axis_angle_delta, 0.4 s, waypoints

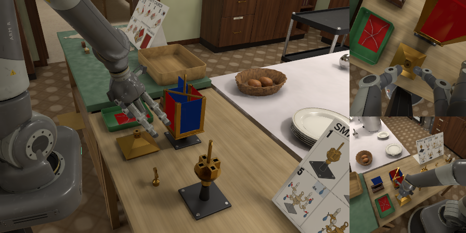R 344 249 898, 21 14 -97, 56 -83 0, 25, tips 0 -25 176, 30 125 157, 0 23 178, -30 124 158. Camera 248 -574 1456, 23 79 -56, 96 -26 2

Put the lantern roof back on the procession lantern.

position: 0.1 0.0 -1.2; rotation: 0.32 0.04 -0.95 0.4; gripper: 4.2; thumb: 0.0 -0.9 0.0; index: 0.0 0.0 0.0; middle: 0.0 1.0 0.0; ring: 0.0 0.1 -0.1
